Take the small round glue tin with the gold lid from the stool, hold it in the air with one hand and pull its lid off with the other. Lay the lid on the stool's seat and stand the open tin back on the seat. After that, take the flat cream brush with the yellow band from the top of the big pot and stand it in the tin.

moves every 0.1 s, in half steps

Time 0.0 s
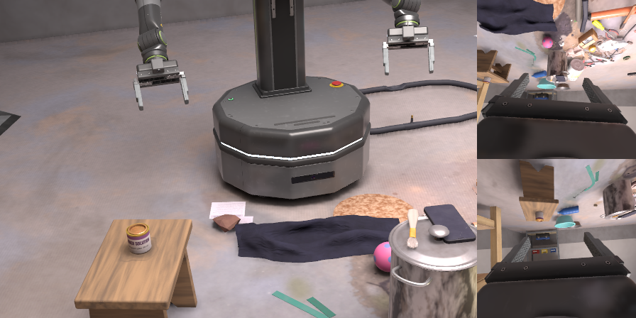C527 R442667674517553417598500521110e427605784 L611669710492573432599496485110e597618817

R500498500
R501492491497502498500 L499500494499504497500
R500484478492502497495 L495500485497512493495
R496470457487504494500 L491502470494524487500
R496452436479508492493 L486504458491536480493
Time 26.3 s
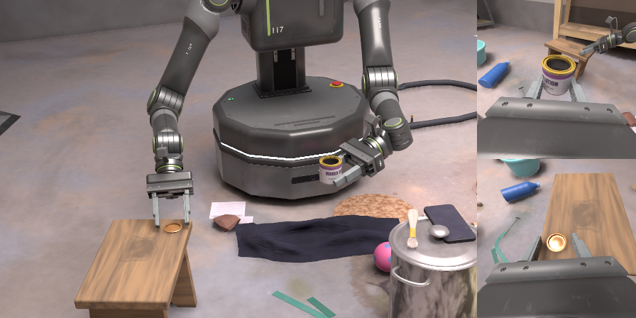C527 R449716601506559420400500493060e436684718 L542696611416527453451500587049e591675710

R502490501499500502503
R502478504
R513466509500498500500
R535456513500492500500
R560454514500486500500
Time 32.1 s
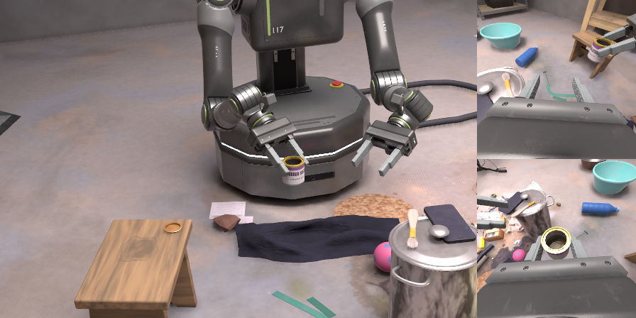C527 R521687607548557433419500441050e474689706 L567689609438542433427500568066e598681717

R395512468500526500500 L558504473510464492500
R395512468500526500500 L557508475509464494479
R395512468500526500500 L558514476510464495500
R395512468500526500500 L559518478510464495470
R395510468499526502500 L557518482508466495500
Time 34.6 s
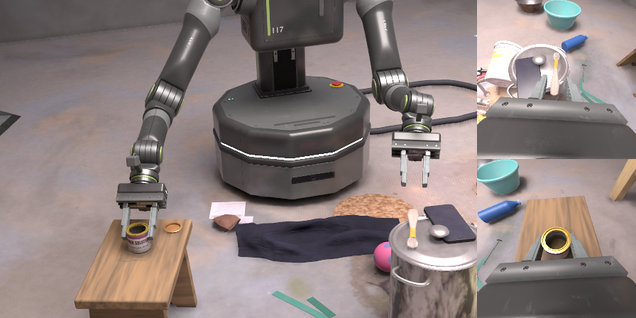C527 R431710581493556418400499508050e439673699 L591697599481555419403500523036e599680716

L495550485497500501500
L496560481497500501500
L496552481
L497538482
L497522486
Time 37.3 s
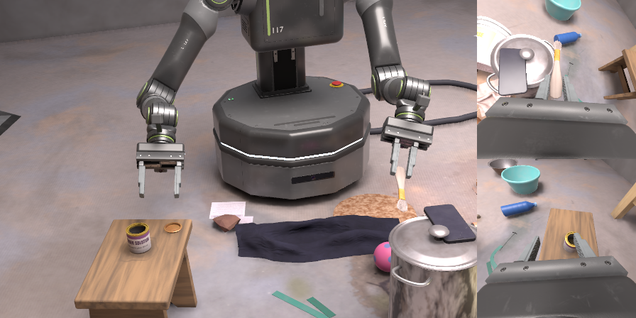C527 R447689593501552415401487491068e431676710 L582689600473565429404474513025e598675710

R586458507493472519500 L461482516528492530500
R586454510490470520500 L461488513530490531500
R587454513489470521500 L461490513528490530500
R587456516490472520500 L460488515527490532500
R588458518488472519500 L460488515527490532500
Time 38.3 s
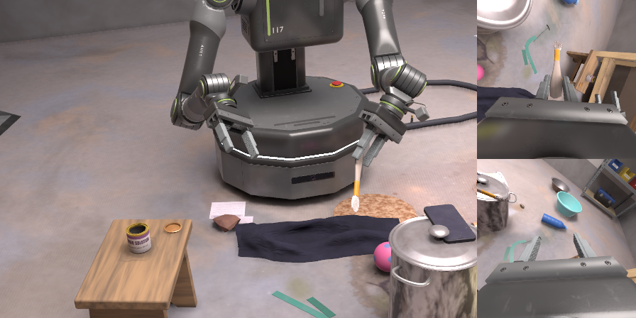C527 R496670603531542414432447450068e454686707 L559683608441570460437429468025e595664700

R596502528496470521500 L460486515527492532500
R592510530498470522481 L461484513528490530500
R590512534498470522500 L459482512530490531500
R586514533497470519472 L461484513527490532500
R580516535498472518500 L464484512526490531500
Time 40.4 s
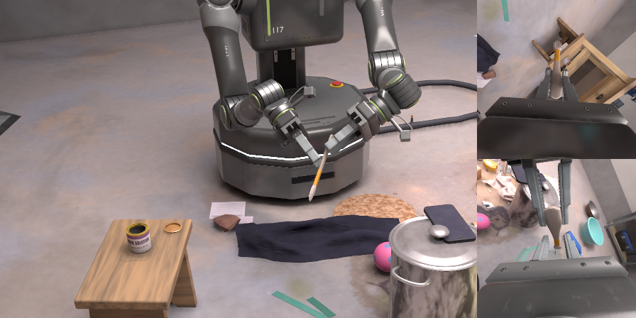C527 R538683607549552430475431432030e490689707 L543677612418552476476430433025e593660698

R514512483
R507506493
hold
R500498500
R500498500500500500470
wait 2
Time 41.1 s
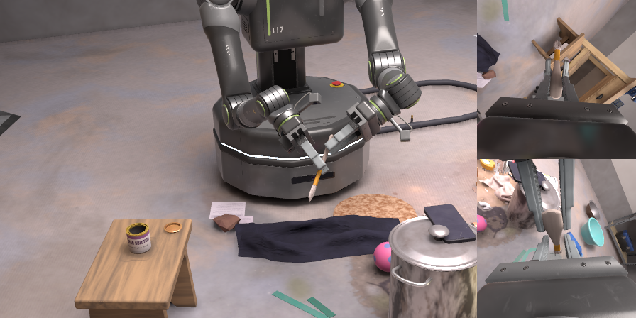C527 R540685605549552430475431432030e491688705 L543677612418552476476430433025e593660698

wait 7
R499498502
hold
hold
L502498501500500500515
hold
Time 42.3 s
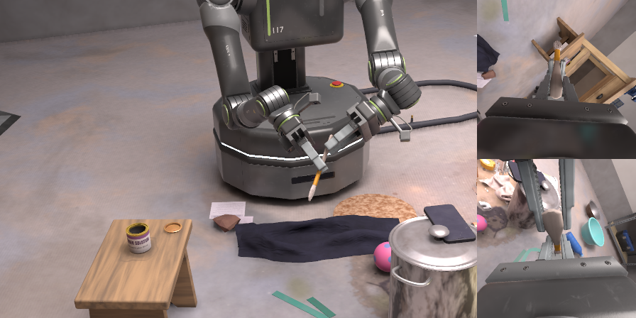C527 R540685605549552430475431432016e491688706 L543677612418552476476430433025e593660698

hold
hold
L499498502
hold
R493498503 L505494503
R484498506 L516488508
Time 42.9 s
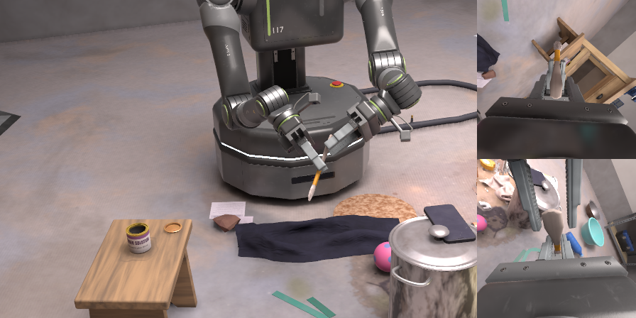C527 R539685605549552430475431432016e491688706 L543677612418552476476430433040e593660698

R469494508501502498500 L532478513
R448490507502506497500 L550468518
R431484496503514495500 L561468523
R419476482505522492500 L568476527
R411472469506526487500 L568484531
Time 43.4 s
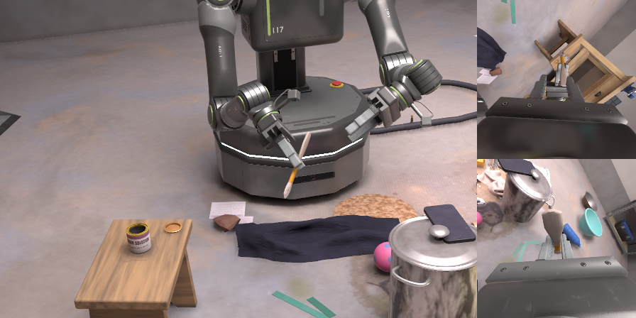C527 R524682604544552427465434433016e478689705 L558670617418552475476430433040e603663701

R407472460507530485500 L564490534
R407474460507532485500 L557496529
R408476462507532485500 L543498522
R407482467509532487500 L525498516
R408486470509532487500 L512500508
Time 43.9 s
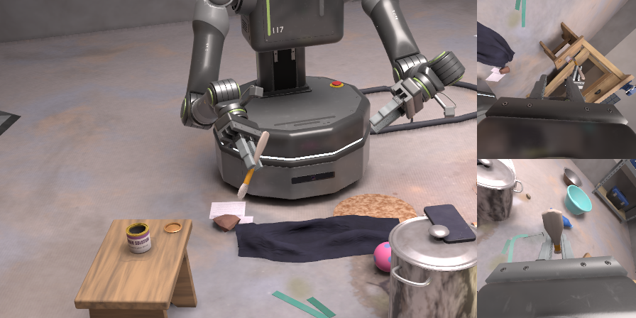C527 R498676594529552420438446443016e461682698 L571669624418552475476430433040e612667706

R408486472507534485500
R407488474507532485500
R409490475508532484500
R411492479508532484500
R414496483507532485500
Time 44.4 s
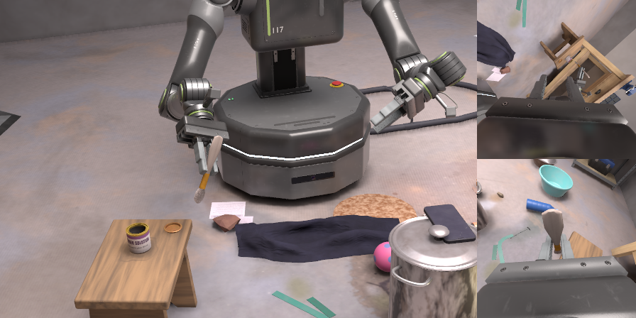C527 R472674586512556418416461462016e447674695 L571669624418552476476430433040e613667706

R416498487507532485500
R417500489505532484500
R418500490505532484500
R419502489505530484500
R423504491506528487500
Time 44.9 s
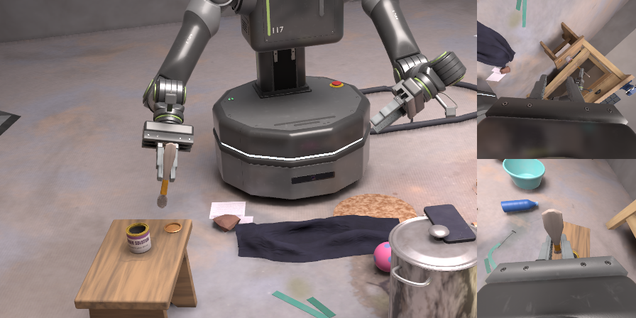C527 R449675582496560420403477487016e438667693 L571669624418552476476430433040e613667706

R432512492505522489500
R446522492503514492500
R461524494500508496500
R476518497
R488512500
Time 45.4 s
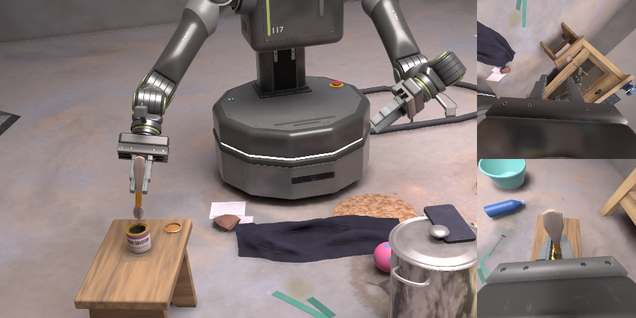C527 R435680580490563423401484499016e434664693 L571669624418552476476430433040e613667706

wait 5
R502496501
hold
R502496501
hold
hold
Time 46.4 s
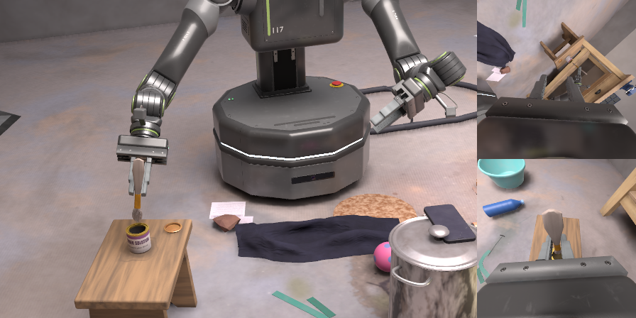C527 R435681580490563423401484499016e434664693 L571669624418552476476430433040e613667706

R501506503
R498516503497500501500
R495526504494500501500
R494534506493498500500
R496534507494498501500
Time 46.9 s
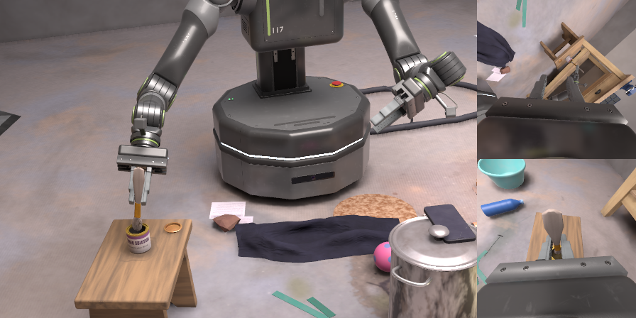C527 R434688581491560420401483499016e434667696 L571669624418552476476430433040e613667706

R498530506494500506500
R503524502497500512500
R506522502499500516500
R509516501500500519500
R508516503500500519500
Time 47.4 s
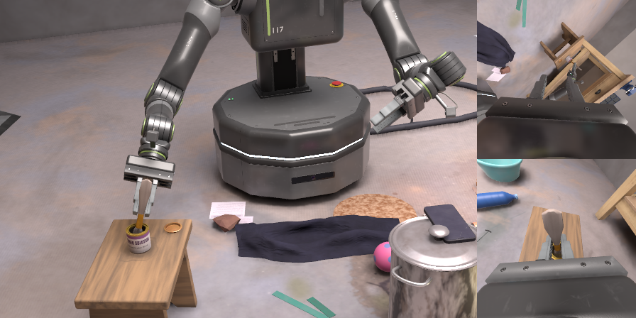C527 R435695581483556419405470499016e439672698 L571669624418552476476430433040e613667706

R506516502499500516500
R506516502499500513500
R504510500499500509500
R502504501
hold
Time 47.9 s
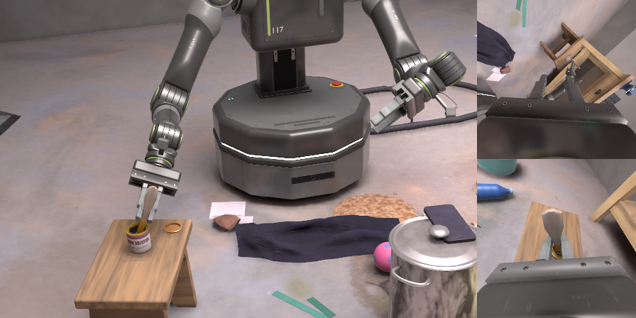C527 R436699581479554419407462499016e442675699 L571669624418552476476430433040e613667706

hold
hold
hold
R499500502
hold
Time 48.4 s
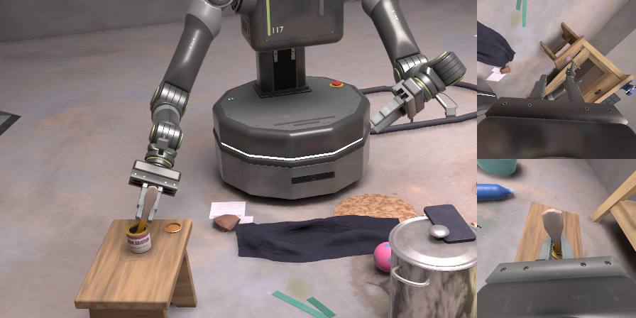C527 R436699581479554419407463499016e442675699 L571669624418552476476430433040e613667706

hold
R499500502502500501529
hold
hold
hold
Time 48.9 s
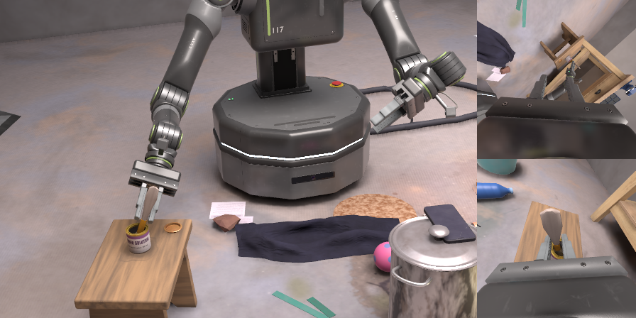C527 R436699582479555419407462499027e442675699 L571669624418552476476430433040e613667706

hold
hold
hold
hold
R501494506
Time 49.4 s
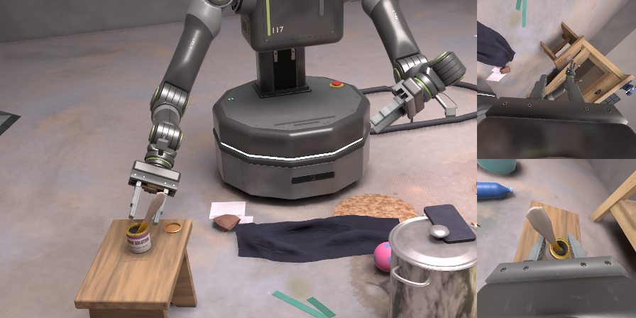C527 R436699582479555419407462499045e442675699 L571669624418552476476430433040e613667706

R503488514
R507480526
R511472538
R514464549
R516456557
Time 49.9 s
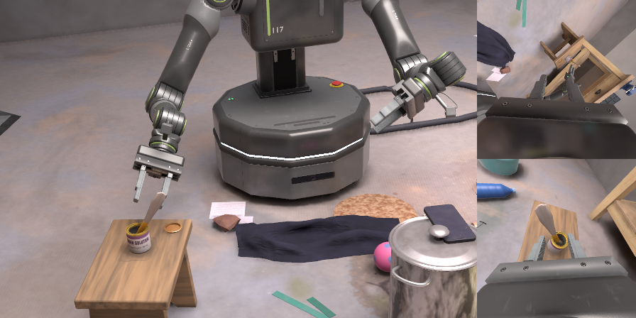C527 R438692591479555419407462499045e438677705 L571669624418552476476430433040e613667706

R516452560
R517450563
R515454555
R510464540
R507480523
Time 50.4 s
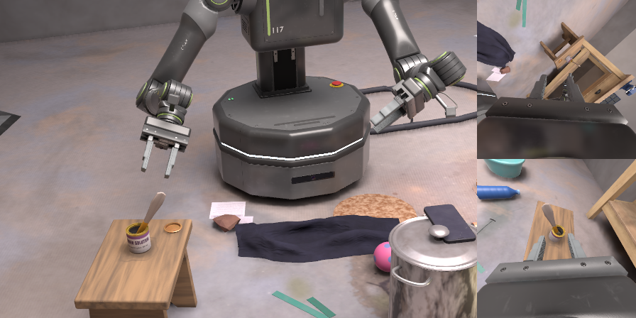C527 R442681605479555419407462499045e430677713 L571669624418552476476430433040e613667706

hold
hold
hold
R500496500
hold
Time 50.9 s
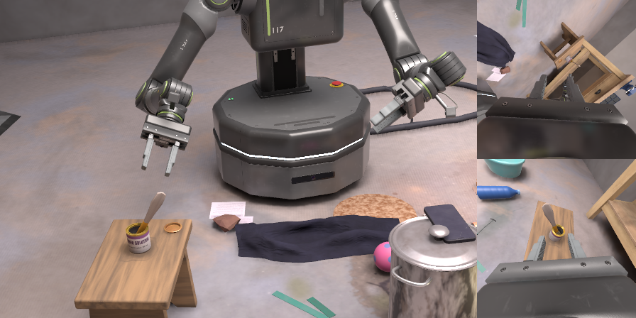C527 R442681606479555419407462499045e430677714 L571669624418552476476430433040e613667706

hold
hold
hold
hold
hold
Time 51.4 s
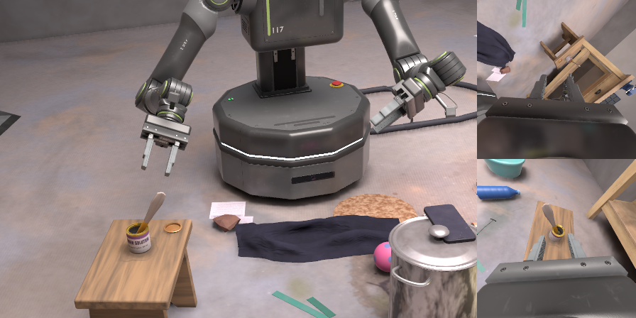C527 R442681606479555419407462499045e430677714 L571669624418552476476430433040e613667706

hold
hold
hold
hold
hold
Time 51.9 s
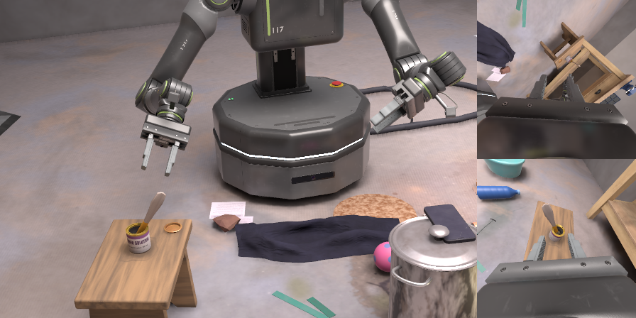C527 R442681606479555419407462499045e430677714 L571669624418552476476430433040e613667706

done
